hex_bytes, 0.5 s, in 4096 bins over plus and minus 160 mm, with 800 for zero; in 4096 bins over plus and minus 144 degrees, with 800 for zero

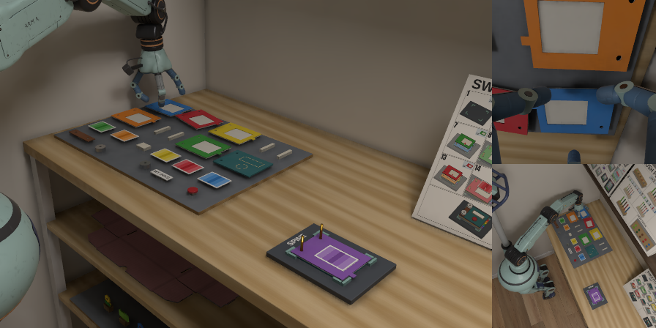R -231 532 1457, 6 100 3, -33 -1 94, 90, tips 0 -36 137, 31 18 137, -76 44 144. Base. Camera 580, 1 44 90, 100 -2 0

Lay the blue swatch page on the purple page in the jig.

80A80D8A08008008005EB800800800800800800800800800800800800
